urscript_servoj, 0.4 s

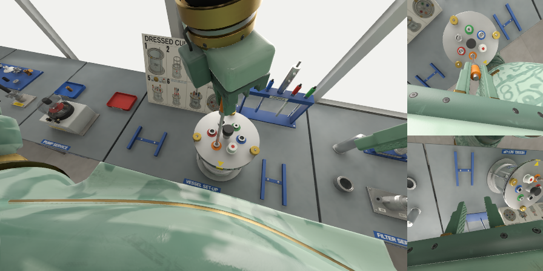R joints 140 77 -109 138 154 -105 80, 294 -254 1163, 1 24 -97, -25 94 23, 34. L joints 129 23 -86 127 -93 94 26, 287 20 1201, 13 -16 -98, -77 -64 0, 16. Torso joints 366. Base. Head 15 62. Camera 119 16 1384, 46 12 -88, 25 -97 0
servoj([2.4406, 1.3369, -1.9014, 2.4011, 2.6823, -1.8281, 1.3944]) # right
rq_move(176) # right
servoj([2.2454, 0.4100, -1.4931, 2.2176, -1.6226, 1.6399, 0.4533]) # left
rq_move(218) # left
set_torso([0.366])
set_base([0.000, 0.000, 0.0000])
set_head([0.2554, 1.0747])

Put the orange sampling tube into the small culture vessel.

servoj([2.1799, 0.4000, -1.5500, 2.2792, -1.7046, 1.5759, 0.5339]) # left
rq_move(255) # left
set_base([0.000, 0.000, -0.0001])
set_head([0.2539, 1.0740])
